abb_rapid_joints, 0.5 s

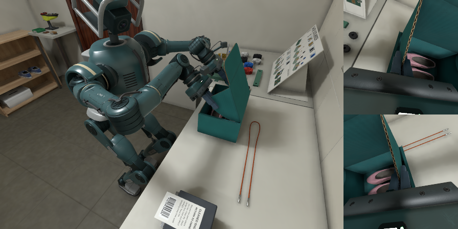R joints 99 23 -86 113 -128 94 93, 511 -38 152, 75 -3 -66, -8 -100 -5, 2. L joints 81 45 -66 125 -133 98 75, 507 170 153, 75 6 -66, 11 -99 4, 3. Torso joints 247. Base. Camera 633 -601 582, -38 67 -64, 89 46 -4
T_ROB_R: MoveAbsJ [98.7,23.1,-86.1,113.4,-128.5,94.4,93.2], vmax, fine, tool0;
T_ROB_R: g_MoveTo 2.5;
T_ROB_L: MoveAbsJ [81.1,44.5,-65.5,124.9,-133.5,98.1,75.5], vmax, fine, tool0;
T_ROB_L: g_MoveTo 2.5;
Set_torso [246.7];
Set_base [0.0,0.0,0.0];

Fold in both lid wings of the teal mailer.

T_ROB_R: MoveAbsJ [96.5,25.2,-93.4,121.7,-143.8,93.2,98.1], vmax, fine, tool0;
T_ROB_R: g_MoveTo 3.2;
T_ROB_L: MoveAbsJ [76.4,50.7,-71.1,133.8,-149.2,89.9,78.7], vmax, fine, tool0;
T_ROB_L: g_MoveTo 3.2;
